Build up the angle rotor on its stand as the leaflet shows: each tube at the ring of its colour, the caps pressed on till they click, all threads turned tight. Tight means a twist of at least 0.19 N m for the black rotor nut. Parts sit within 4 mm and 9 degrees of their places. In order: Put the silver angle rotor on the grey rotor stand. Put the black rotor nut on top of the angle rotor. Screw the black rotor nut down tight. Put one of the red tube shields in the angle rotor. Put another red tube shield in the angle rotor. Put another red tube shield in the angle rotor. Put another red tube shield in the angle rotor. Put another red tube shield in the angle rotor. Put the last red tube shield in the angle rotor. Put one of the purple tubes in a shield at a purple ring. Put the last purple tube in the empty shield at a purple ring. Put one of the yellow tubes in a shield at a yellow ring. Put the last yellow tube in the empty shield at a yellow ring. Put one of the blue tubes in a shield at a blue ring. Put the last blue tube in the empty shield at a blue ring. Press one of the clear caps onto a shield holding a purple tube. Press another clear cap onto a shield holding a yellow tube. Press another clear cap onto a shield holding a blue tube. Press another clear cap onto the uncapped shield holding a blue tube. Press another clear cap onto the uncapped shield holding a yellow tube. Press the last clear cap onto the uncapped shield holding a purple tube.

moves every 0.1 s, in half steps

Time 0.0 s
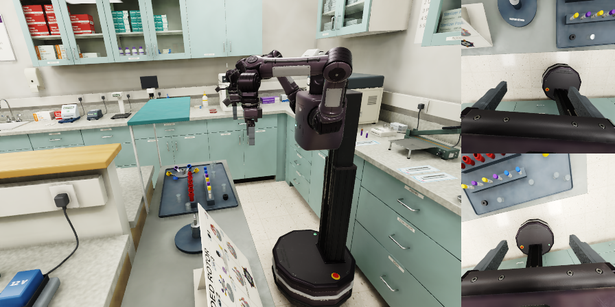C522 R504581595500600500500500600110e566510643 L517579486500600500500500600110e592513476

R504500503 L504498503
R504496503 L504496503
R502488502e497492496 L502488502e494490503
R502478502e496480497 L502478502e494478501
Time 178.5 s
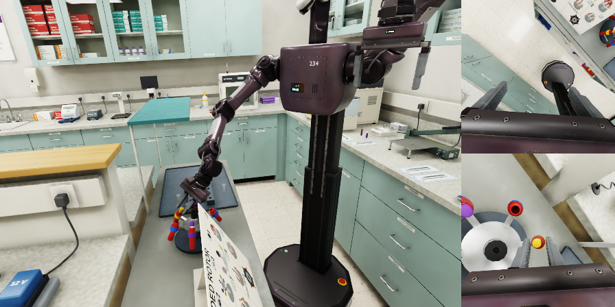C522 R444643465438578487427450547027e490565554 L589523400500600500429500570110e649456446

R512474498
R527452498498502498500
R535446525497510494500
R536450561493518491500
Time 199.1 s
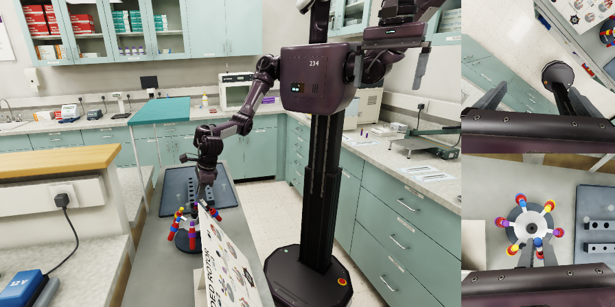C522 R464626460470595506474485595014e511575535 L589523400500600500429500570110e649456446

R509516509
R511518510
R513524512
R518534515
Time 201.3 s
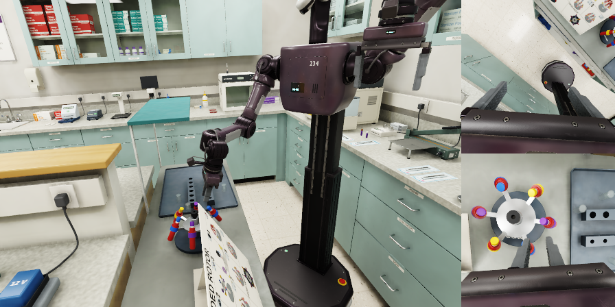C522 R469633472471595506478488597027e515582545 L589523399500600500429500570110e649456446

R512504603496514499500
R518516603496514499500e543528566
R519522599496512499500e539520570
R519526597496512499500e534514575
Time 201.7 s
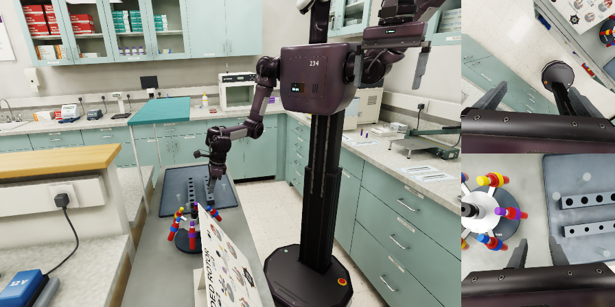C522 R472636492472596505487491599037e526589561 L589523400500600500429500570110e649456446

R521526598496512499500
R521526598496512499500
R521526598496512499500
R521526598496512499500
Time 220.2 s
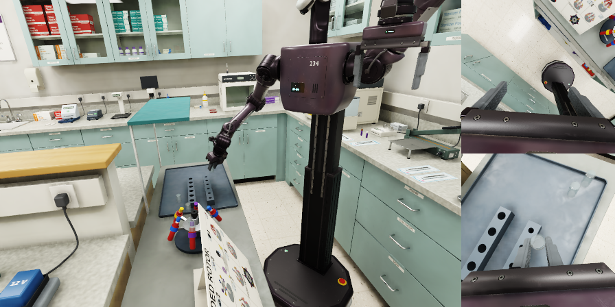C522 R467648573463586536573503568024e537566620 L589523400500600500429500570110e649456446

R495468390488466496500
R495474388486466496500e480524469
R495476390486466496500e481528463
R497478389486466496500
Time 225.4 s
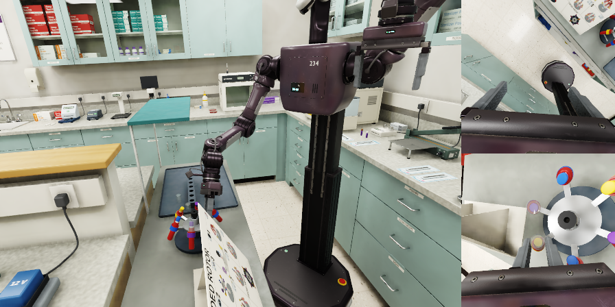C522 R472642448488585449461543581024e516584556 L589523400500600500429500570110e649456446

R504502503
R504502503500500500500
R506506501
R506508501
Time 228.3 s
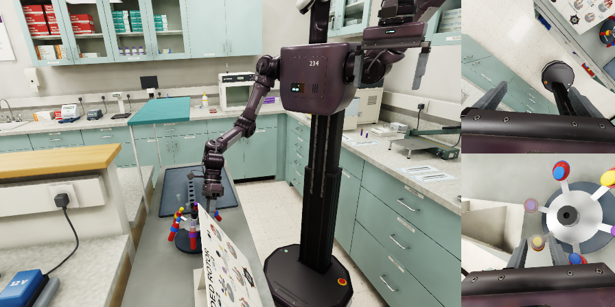C522 R474643449488586450461543582037e516585555 L589523400500600500429500570110e649456446

R486472510
R476456527500502500500
R475460561502510498500
R481476592506516497500
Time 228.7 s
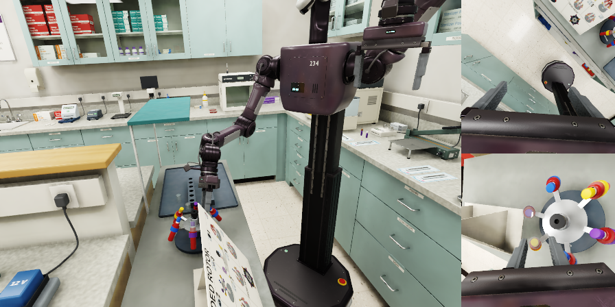C522 R470636455487586451464542583037e517585559 L589523400500600500429500570110e649456446

R486492605508520497500
R489502610508520497500
R493508610508520497500
R495510608508522497500e524500560
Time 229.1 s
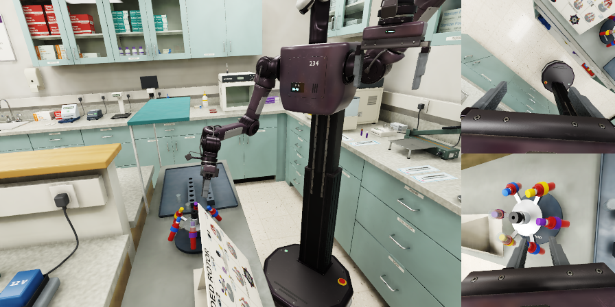C522 R467635475482589457476538589037e523587573 L589523400500600500429500570110e649456446

R496512606508522497500
R495512608508522497500
R497512609508520497500
R495512608508520497500
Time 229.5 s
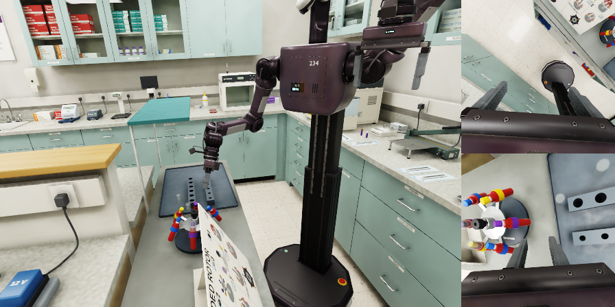C522 R466638499478592466492533594037e530586586 L589523400500600500429500570110e649456446

R495512608508522497500
R497512609510522497500
R498512607510520497500
R498512607508520497500
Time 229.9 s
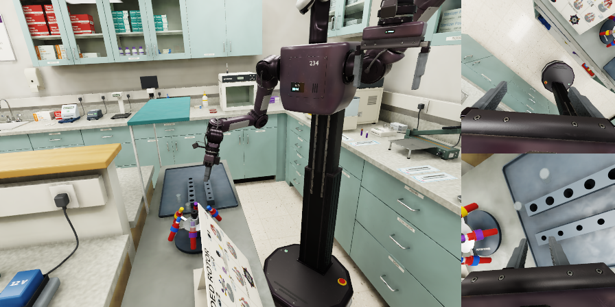C522 R465641523475594476508526596037e537584596 L589523400500600500429500570110e649456446

R498510607508522497500
R498510607508522497500e523480537
R498512607508522497500
R497512609510520497500
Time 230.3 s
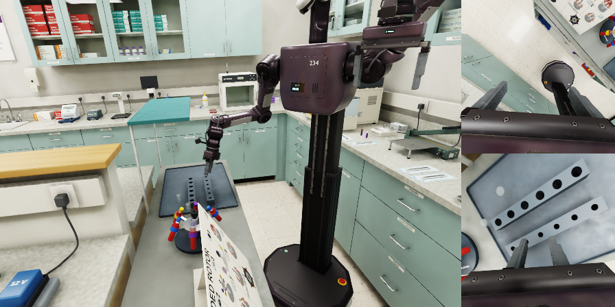C522 R464644550475596488526519595037e544579605 L589523400500600500429500570110e649456446

R500510607510520497500
R498510607508522497500
R498510607508522497500
R500510607508520499500
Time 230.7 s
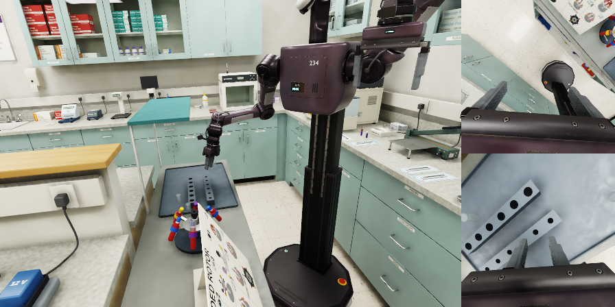C522 R463646573476597498542512590037e549576610 L589523400500600500429500570110e649456446

R500510607508520499500
R499512609510522497500
R500512607510522497500e499484520
R500514605508520497500e497482520
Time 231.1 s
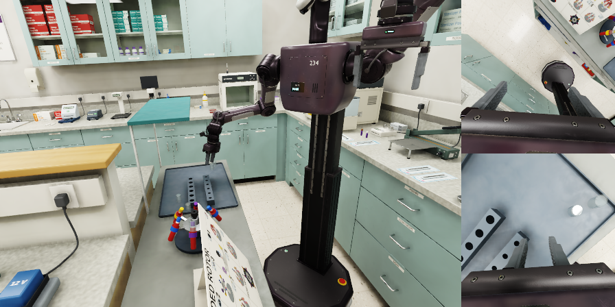C522 R463649594478597507554506584037e551572615 L589523400500600500429500570110e649456446

R500516605508520497500e496486516
R499520599508520499500e494488513
R500526577506516499500
R501526551504510499500
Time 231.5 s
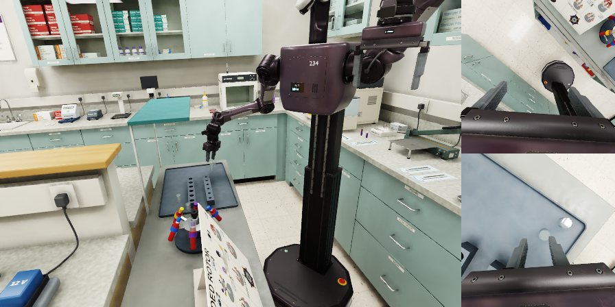C522 R462653616481597516566500575037e550569618 L589523400500600500429500570110e649456446

R503516523504504501500
hold
hold
hold
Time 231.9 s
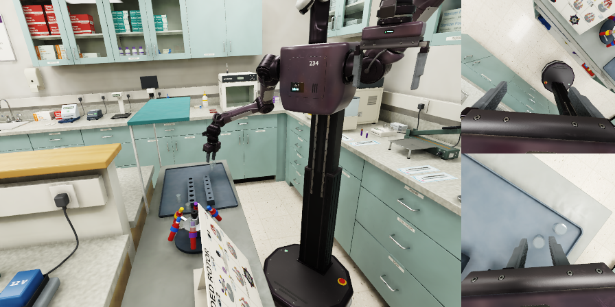C522 R462656621482597519569499573037e550569618 L589523400500600500429500570110e649456446

hold
R502500500
R504510499
R508520497
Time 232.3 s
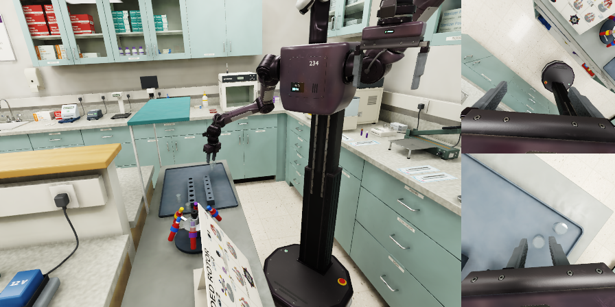C522 R463658620482597519568499573037e550569618 L589523400500600500429500570110e649456446

R508526497
R506526497500502502500
R504526499
R504524501
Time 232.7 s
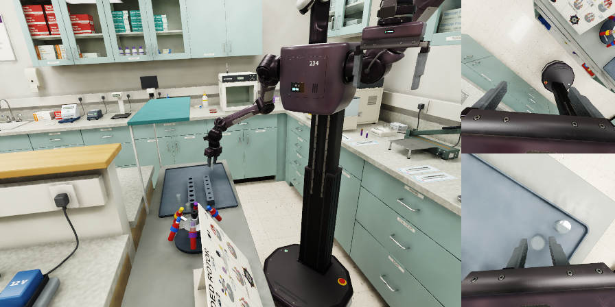C522 R464664620482597519569499572037e550570617 L589523400500600500429500570110e649456446

R502516500
R502508500
R502502500
hold
R502498500500500500478
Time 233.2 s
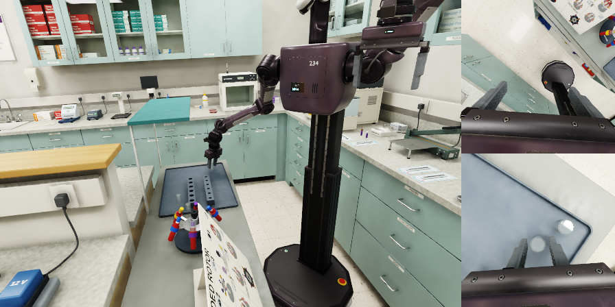C522 R464666620481596519569499572037e549570617 L589523400500600500429500570110e649456446

hold
hold
hold
hold
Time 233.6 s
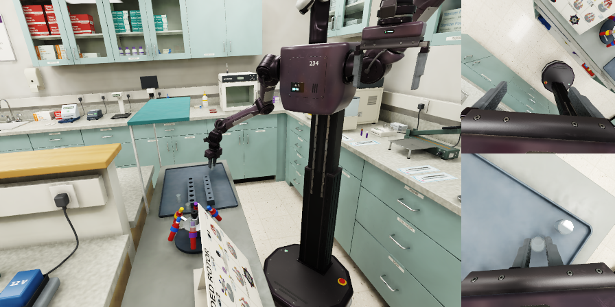C522 R464666620482597519569499572024e549570617 L589523400500600500429500570110e649456446

hold
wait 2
R503470496
R502442488500498500500
R499434462499494504500
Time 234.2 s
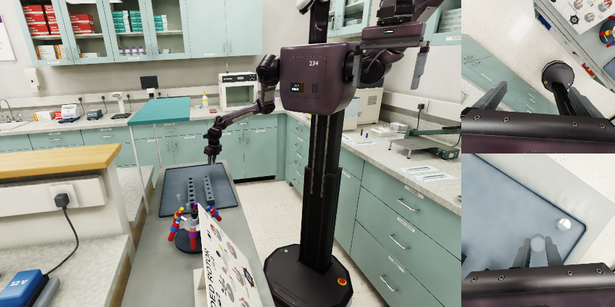C522 R463658618481596518568500573024e551570617 L588523400500600500429500570110e649456446

R495438431499490506500e514500498
R494450410499488508500e507504495
R493464400499486508500e503508492
R492476396499484510500
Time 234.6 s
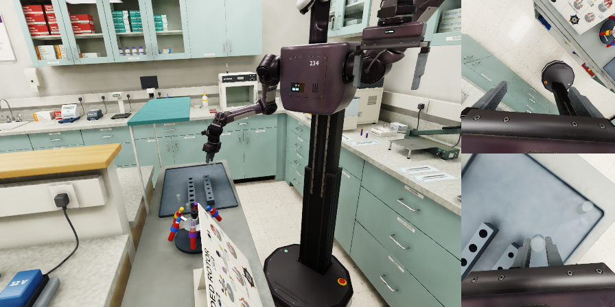C522 R462648597473595516560504580024e553571616 L589523400500600500429500570110e649456446

R490480396499484510500
R492484396499484510500
R494486396499484510500
R494486396499484510500e466500501
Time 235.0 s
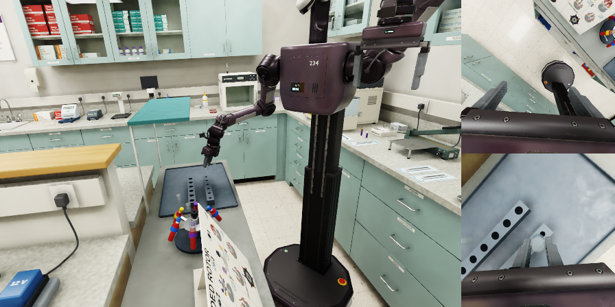C522 R460645577466593512551508586024e551572614 L589523400500600500429500570110e649456446

R492486394499484510500e455500502
R492486394497484510500e448502497
R492486396497484510500
R492486396499484510500
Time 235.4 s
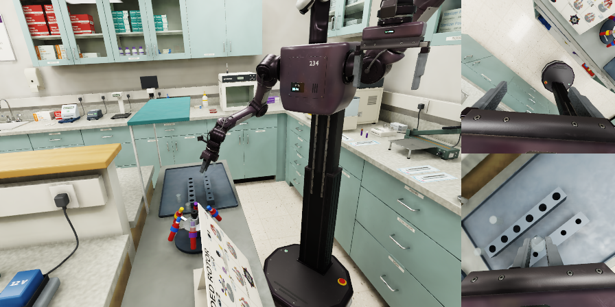C522 R458642550457590506538513592024e539573613 L589523400500600500429500570110e649456446

R494486394499486510500
R494486394497486510500
R494486396496484512500
R494484396498484512500
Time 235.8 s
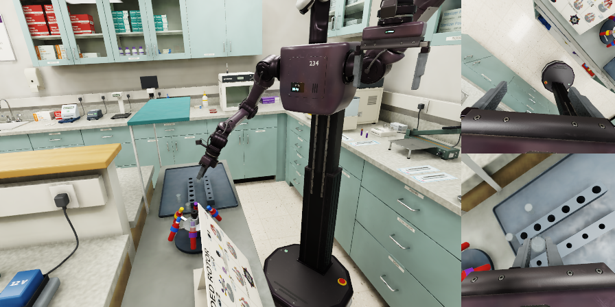C522 R456639526449586500527516595024e524574607 L589523400500600500429500570110e649456446

R492484396499484510500
R492484394499484510500
R494486394497484510500
R496486395497484510500
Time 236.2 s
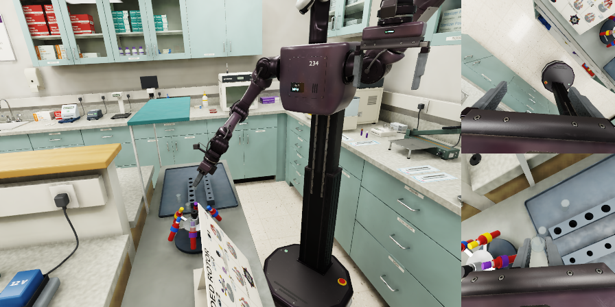C522 R454636503443582492514519597024e511575595 L589523400500600500429500570110e649456446

R496484395499484508500e452500425
R494484394499484510500e456498421
R494484394497484510500e467498419
R494486394497484510500
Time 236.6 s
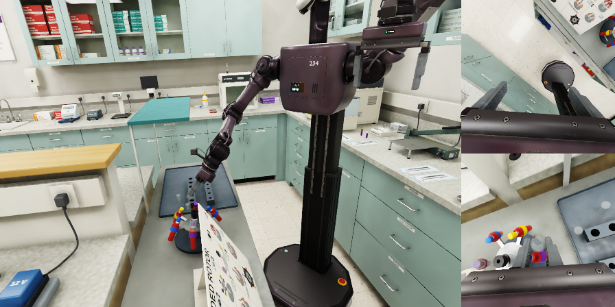C522 R452634482439578486503520598024e501574578 L589523400500600500429500570110e649456446

R494488394499484510500
R494492396499484508500
R491496400499484508500
R489504420497488508500
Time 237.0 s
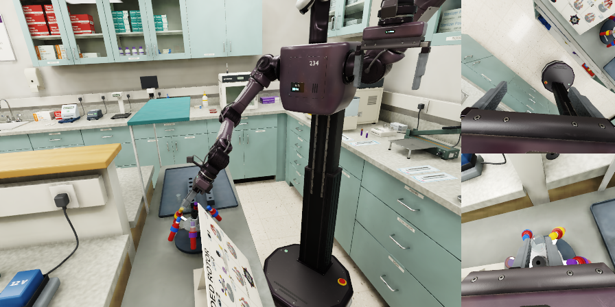C522 R450632456436573477488520597024e498573558 L589523400500600500429500570110e649456446

R489510444497492506500
R493508475
hold
hold
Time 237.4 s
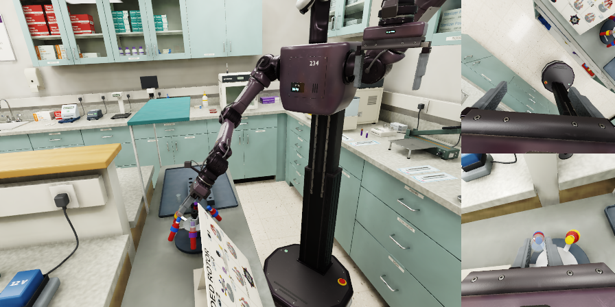C522 R448634450435572475486520597024e498572551 L589523400500600500429500570110e650456446

hold
hold
hold
R500502502
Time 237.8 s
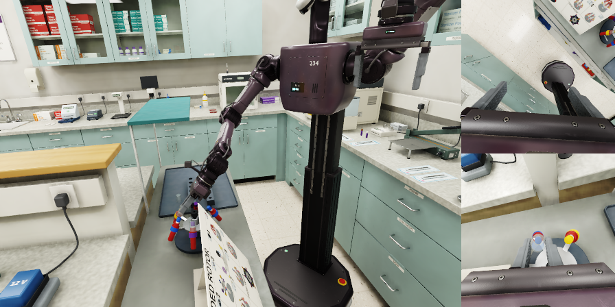C522 R448634450435572475486520597024e498572551 L589523400500600500429500570110e649456446

hold
hold
hold
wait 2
R500500502
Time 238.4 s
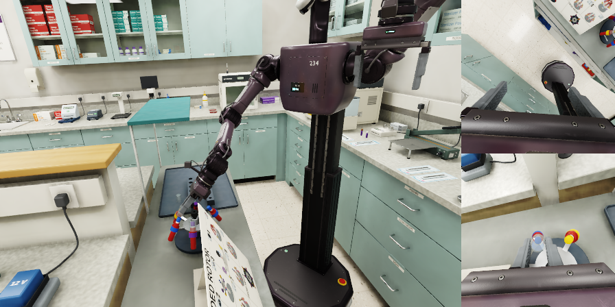C522 R448634450435572475486520597024e498572551 L589523400500600500429500570110e649456446

R498504500498498498500
R496506499498498500500
R496508501497500504500
R496506499499502506500
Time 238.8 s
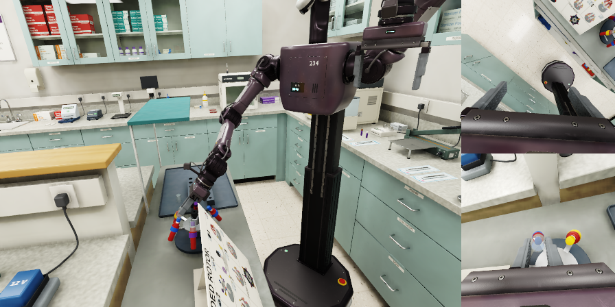C522 R447636450435572474485521597024e498572551 L589523400500600500429500570110e649456446

R498508500499502506500
R498508500499502508500
R498506500499502510500
R500506500499502510500
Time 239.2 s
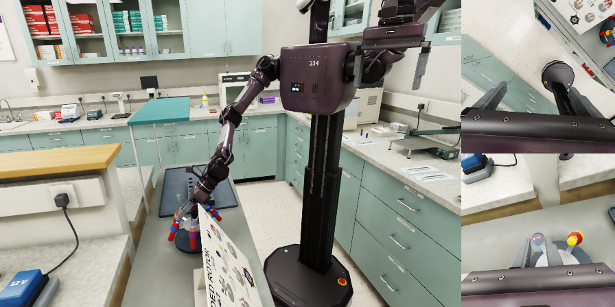C522 R447638449430567475485521597024e498571548 L589523400500600500429500570110e649456446

R500508502499502510500
R500508502499502510500
R500506500497502510500
R500504500
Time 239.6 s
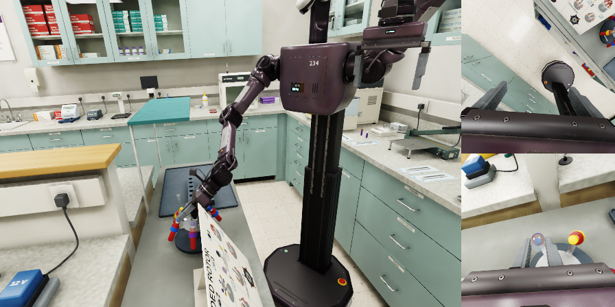C522 R446640449425562475485521597024e499571545 L589523400500600500429500570110e649456446

R500504502
R498504502
hold
R498498502
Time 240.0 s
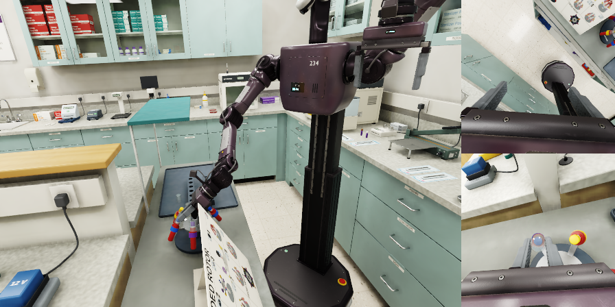C522 R446641448425561475485521597024e500571544 L589523400500600500429500570110e649456446

R495496503
R495496503
R495498503
R494498503500500498500
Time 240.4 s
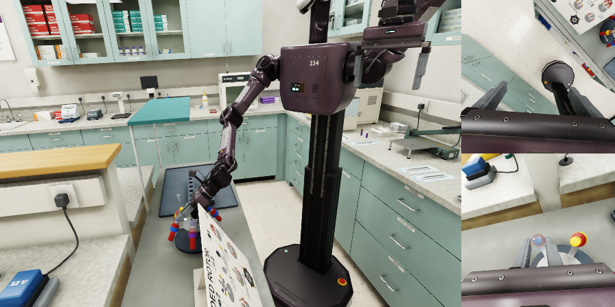C522 R445641448425561475485521597024e499571544 L589523400500600500429500570110e649456446

R494496501501500494500
R496498501501498490500e496496501
R496500501502496486500
R496502501502496484500
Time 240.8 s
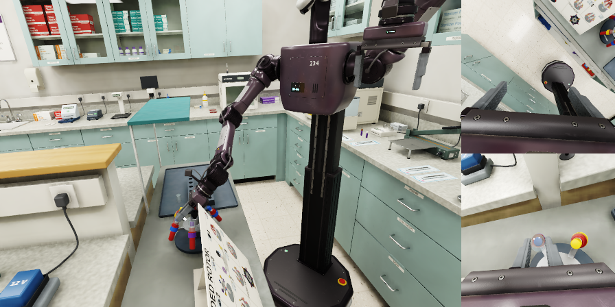C522 R444641448431567475485521597024e499571545 L589523400500600500429500570110e649456446

R498504502502496486500
R502502502499498492500
R502500502
R500504502500500500500
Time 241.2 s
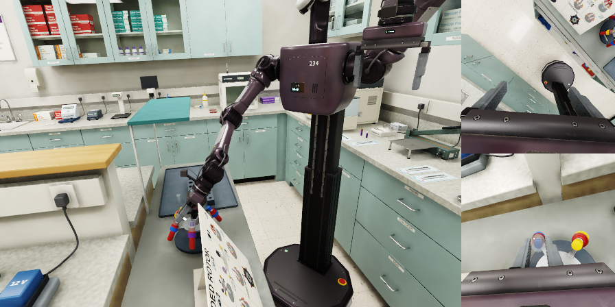C522 R444642448436572474485522597024e499571546 L589523400500600500429500570110e649456446

R498506500
R496508497
R496508499
R494510499
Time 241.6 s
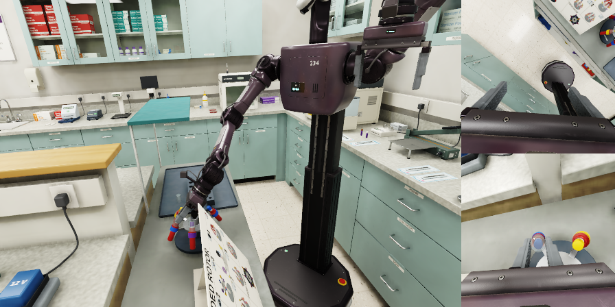C522 R444643448435572475485521597024e500571544 L589523400500600500429500570110e649456446

R492514499
R490516499
R490516497
R496502501
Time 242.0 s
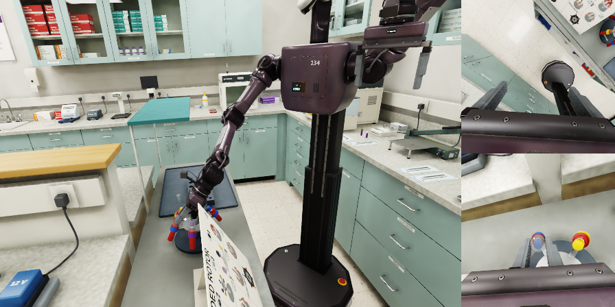C522 R444643448435572475486521597024e500571543 L590523400500600500429500570110e649456446

hold
hold
hold
hold
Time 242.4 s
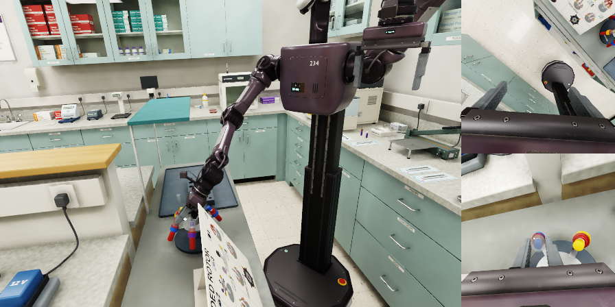C522 R444643448436572475486521597024e500571544 L589523400500600500429500570110e649456446

hold
R500502502
R499500504500500500512
hold
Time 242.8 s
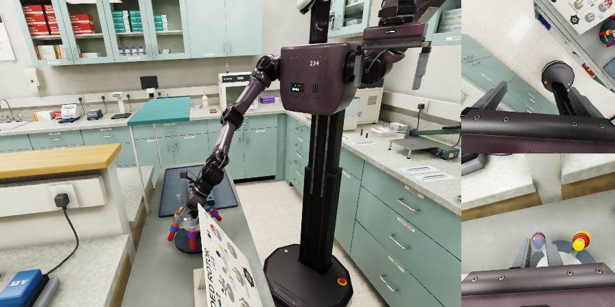C522 R444643448435572475485521597024e500571544 L589523400500600500429500570110e649456446

hold
hold
hold
R502496502
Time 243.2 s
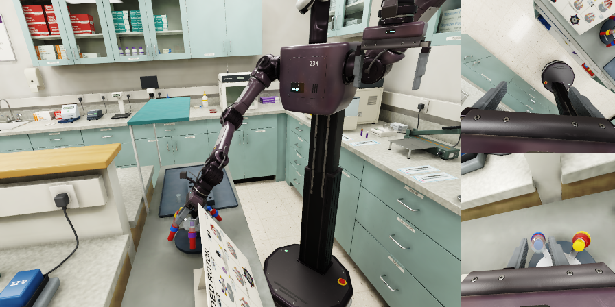C522 R444643448436572475485521597036e500571544 L589523400500600500429500570110e649456446

R503492505
R513474512
R523456525500502500500
R526460558502510498500
